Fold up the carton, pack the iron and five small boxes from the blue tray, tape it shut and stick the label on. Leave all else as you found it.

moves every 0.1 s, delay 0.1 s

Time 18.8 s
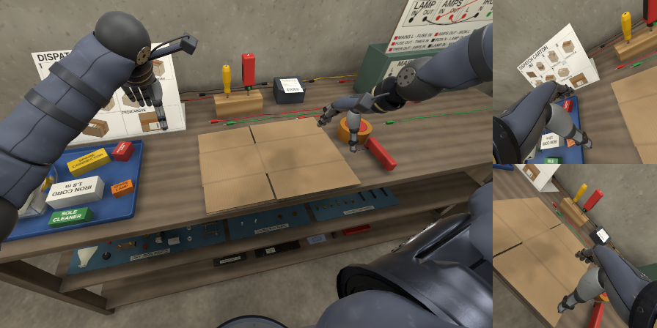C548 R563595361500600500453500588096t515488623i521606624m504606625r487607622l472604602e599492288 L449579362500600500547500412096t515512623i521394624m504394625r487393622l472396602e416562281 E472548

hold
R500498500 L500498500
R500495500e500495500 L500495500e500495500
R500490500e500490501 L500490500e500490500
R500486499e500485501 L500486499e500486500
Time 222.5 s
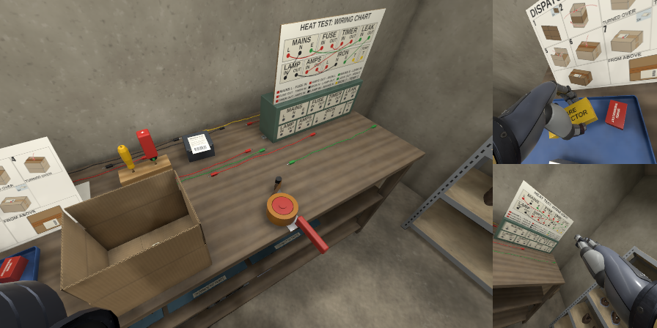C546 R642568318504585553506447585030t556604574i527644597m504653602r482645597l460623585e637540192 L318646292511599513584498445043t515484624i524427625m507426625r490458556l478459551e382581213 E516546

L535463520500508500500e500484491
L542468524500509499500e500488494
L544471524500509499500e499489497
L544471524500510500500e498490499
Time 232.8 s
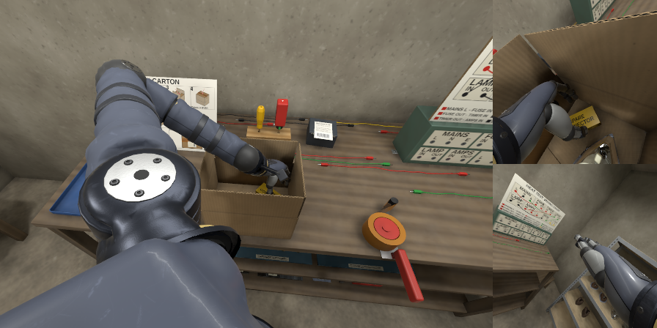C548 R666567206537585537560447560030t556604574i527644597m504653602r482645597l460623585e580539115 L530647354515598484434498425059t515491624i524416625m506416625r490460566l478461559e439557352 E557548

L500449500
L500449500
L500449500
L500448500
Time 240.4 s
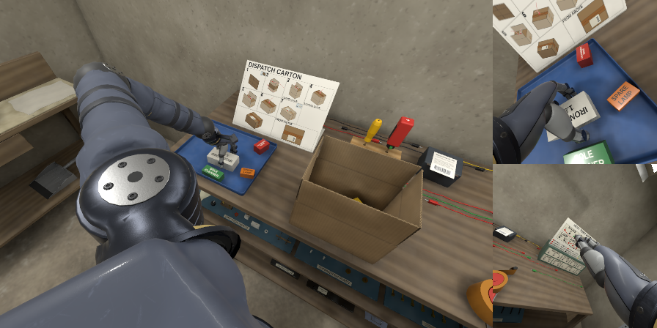C548 R666568206537585537560447560030t556604574i527644597m504653602r482645597l460623585e580539115 L484665401501599483456486412078t515500624i524407626m506407625r490460566l478461559e433557348 E557548

Li500504500m500505500
Lt500496500i500504500m500505500
Lt500496500i500504500m500505500
Lt500496500i500504500m500505500
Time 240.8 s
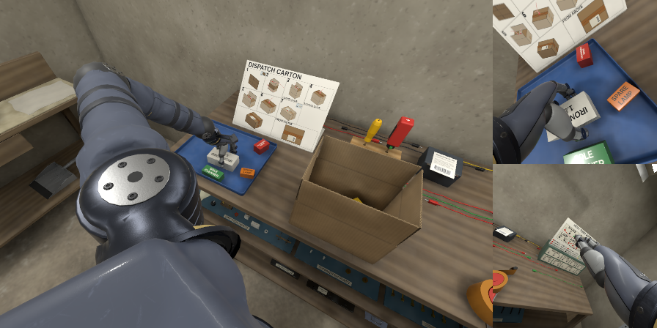C548 R666568206537585537560447560030t556604574i527644597m504653602r482645597l460623585e580539115 L484665401501599483456486412067t515494624i524412626m506413625r490460566l478461559e433557348 E557548

Lt500496500i500504500m500501500
Lt500496500i500504500m500499500
L500500500t500496500i500505500
Lt500501500i500501500
Lt500493500i500503500m500504500r500500499
Lt500485499i499506500m500508499r500500497l500500497
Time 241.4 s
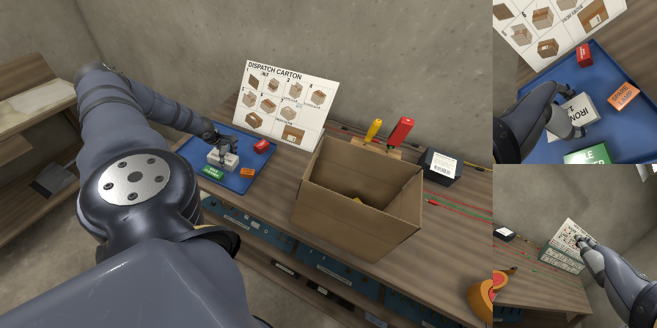C548 R666568206537585537560447560030t556604574i527644597m504653602r482645597l460623585e580539115 L484665401501599483456486411060t515490625i524416626m506414625r490460566l478461559e433557348 E557548

Lt501479497i499510499m500511498l501500497
Lr500500497
Lt501480497i499512499m500511498r500500497l501499498
Ll501499498
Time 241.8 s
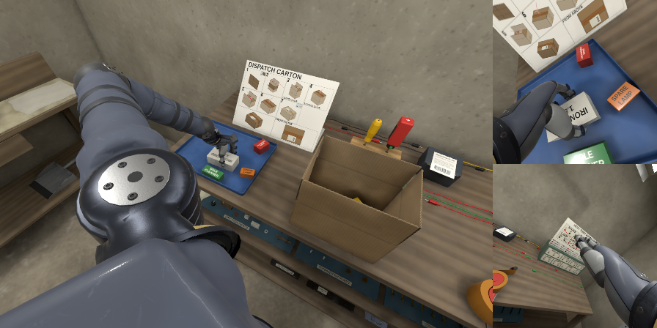C548 R666568206537585537560447560030t556604574i527644597m504653602r482645597l460623585e580539115 L484665401501599483456486412055t515487624i524417625m507417625r490460563l479461557e433557348 E557548

Lt501480497r500500497l500500498
Lr500500497l500500498
hold
Lr500499497l500499498
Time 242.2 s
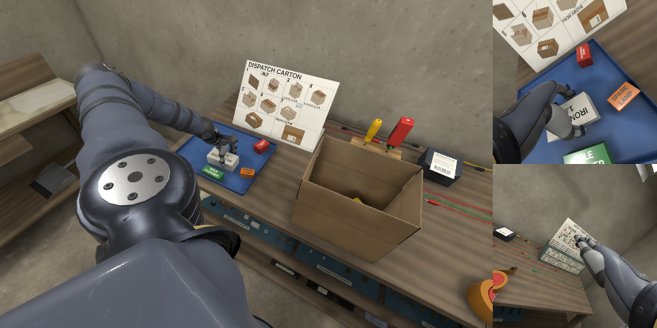C548 R666568206537585537560447560030t556604574i527644597m504653602r482645597l460623585e580539115 L484665401501599483456486412055t515487624i523418625m507417625r490460559l479460554e433557348 E557548

L500498500
L500489500
L500478500r500499499l500499499
L500465500
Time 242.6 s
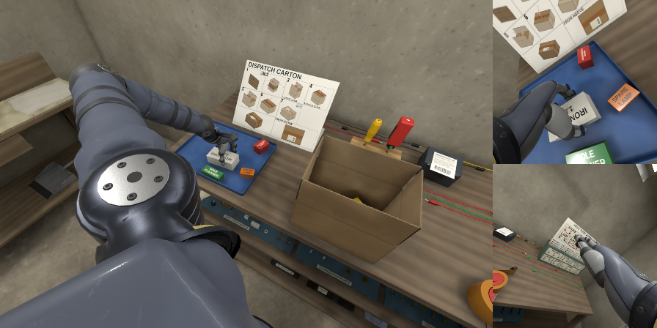C548 R666568206537585537560447560030t556604574i527644597m504653602r482645597l460623585e580539114 L484662401501599483456485411055t515487624i523418625m507417625r490459557l478459552e431556347 E557548

L500454499
L501449495r499499499l500500499
L504447490499501500500
L508447483499503500500
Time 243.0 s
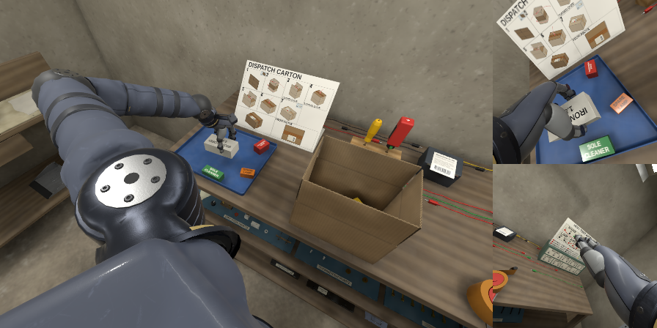C548 R666568206537585537560447560030t556604574i527644597m504653602r482645597l460623585e580539115 L485641400501599484456486412055t515487624i523418625m507417625r490458556l478458551e421556339 E557548

L511449477500504500500
L512450474500504500500
L512450473499505500500
L512451472499505500500
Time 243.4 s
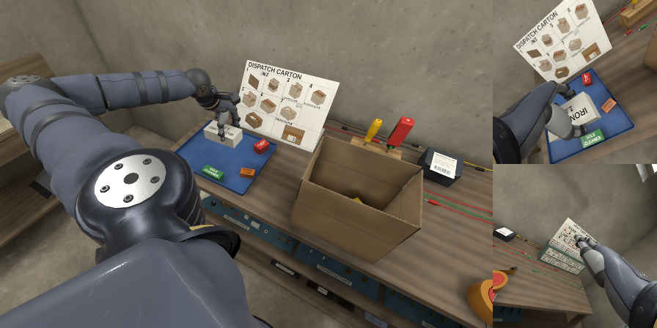C548 R666568206537585537560447560030t556604574i527644597m504653602r482645597l460623585e580539115 L490616388500599484450486415055t515487624i523418625m507417625r489458556l478458551e412554329 E557548

L512451472499504500500e496502494
L513450472499504500500e497505497
L514450473500505500500
L518453472499505500500
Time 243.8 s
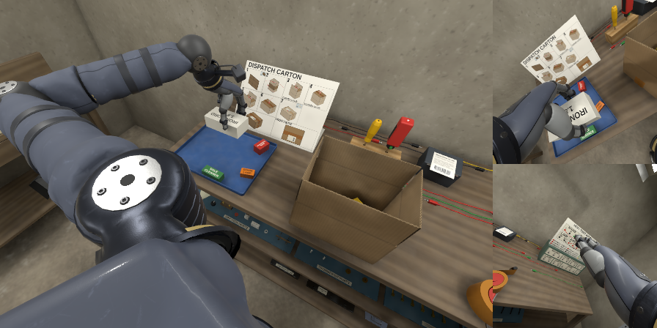C548 R666568206537585537560447560030t556604574i527644597m504653602r482645597l460623585e580539114 L494597377499599484445486418055t515487624i523418625m507417625r489458556l478458551e410555327 E557548

L524457470499504500500
L533464470499503500500
L541472470499503500500
L547482471499503500500
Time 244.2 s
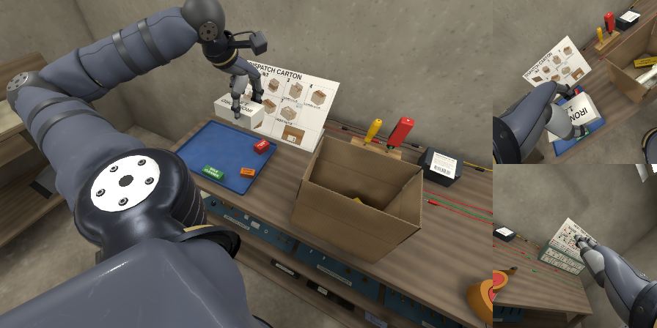C548 R666568206537585537560447560030t556604574i527644597m504653602r482645597l460623585e580539115 L506579365498599484440486421055t515487624i523418625m507417625r489458556l478458551e416554333 E557548

L551490473
L552493474500502500500
L552493474500502500500
L552495474499503500500
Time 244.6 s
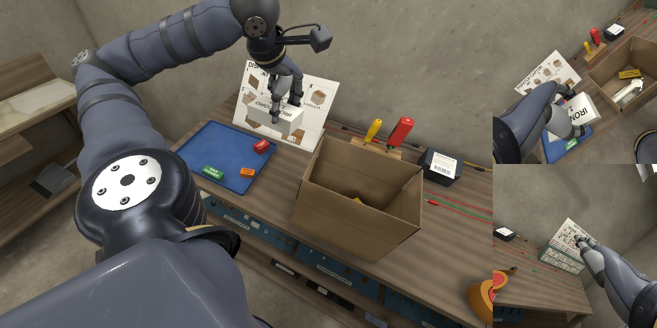C548 R666568206537585537560447560030t556604574i527644597m504653602r482645597l460623585e580539114 L531574351497599484438486423055t515487624i523418625m507417625r489458556l478458551e441551353 E557548

L553498476500503500500e559492522
L553502479500505499500
L554507483500507499500
L553515486500509500500
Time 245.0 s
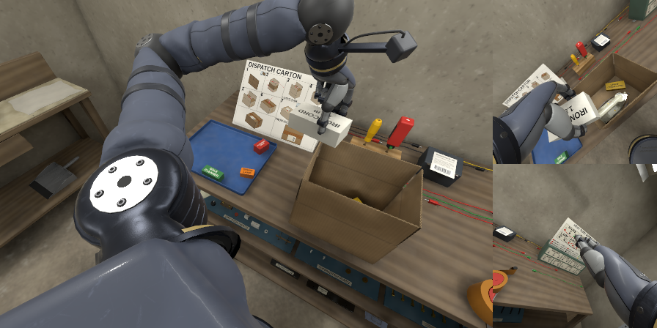C548 R666568206537585537560447560030t556604574i527644597m504653602r482645597l460623585e580539115 L551574343497599483433485427055t515487624i523418625m507417625r489458556l478458551e461548360 E557548

L553519490500510500500
L552522493500511499500
L551524494500512499500
L551524494500513499500e542508494
